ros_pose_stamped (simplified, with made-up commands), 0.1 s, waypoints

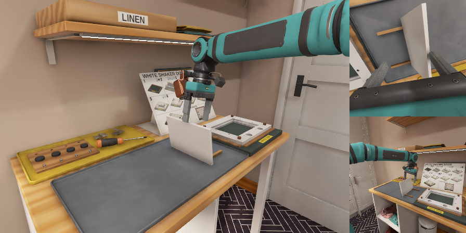R 549 228 139, -10 15 -98, -55 82 18, 100. Base. Camera -92 430 352, 94 -18 -30, -19 -98 1
pose: {position: {x: 0.5487, y: 0.2279, z: 0.1389}, orientation: {x: 0.290, y: -0.953, z: -0.086, w: 0.026}}
gripper: {position: 0.1003}
base: {forward: 0.0000, left: 0.0000, turn_left: 0.000}

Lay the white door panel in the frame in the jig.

pose: {position: {x: 0.5639, y: 0.2054, z: 0.1364}, orientation: {x: 0.290, y: -0.951, z: -0.098, w: 0.031}}
gripper: {position: 0.1001}
base: {forward: 0.0001, left: 0.0000, turn_left: 0.000}
